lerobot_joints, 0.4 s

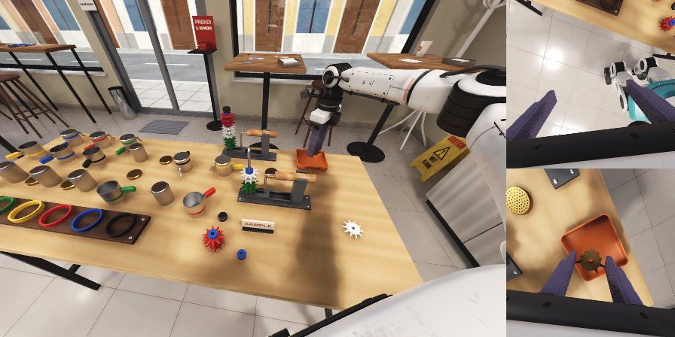R joints 104 45 -114 56 -73 84 -20, 575 -423 922, -1 1 -100, 47 -88 -1, 52. L joints 21 141 12 102 -32 107 -163, 254 360 1240, 0 0 -100, 0 -100 0, 128. Torso joints 334. Base. Head -19 42. Camera 149 -27 1310, 70 -24 -67, -32 -95 0
{"right_j1.pos": 103.9, "right_j2.pos": 44.8, "right_j3.pos": -114.3, "right_j4.pos": 55.6, "right_j5.pos": -73.3, "right_j6.pos": 84.1, "right_j7.pos": -20.2, "right_grip.pos": 41, "left_j1.pos": 20.6, "left_j2.pos": 140.9, "left_j3.pos": 11.6, "left_j4.pos": 102.2, "left_j5.pos": -32.2, "left_j6.pos": 107.4, "left_j7.pos": -162.6, "left_grip.pos": 100, "t1.pos": 334.3, "forward.pos": 0.0, "left.pos": 0.0, "turn_left.pos": 0.0, "pan.pos": -18.8, "tilt.pos": 42.4}

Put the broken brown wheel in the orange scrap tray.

{"right_j1.pos": 97.9, "right_j2.pos": 42.7, "right_j3.pos": -113.9, "right_j4.pos": 51.0, "right_j5.pos": -73.4, "right_j6.pos": 79.7, "right_j7.pos": -22.5, "right_grip.pos": 35, "left_j1.pos": 20.6, "left_j2.pos": 140.8, "left_j3.pos": 11.5, "left_j4.pos": 102.2, "left_j5.pos": -32.2, "left_j6.pos": 107.4, "left_j7.pos": -162.6, "left_grip.pos": 100, "t1.pos": 334.3, "forward.pos": 0.0, "left.pos": 0.0, "turn_left.pos": 0.0, "pan.pos": -18.7, "tilt.pos": 42.4}
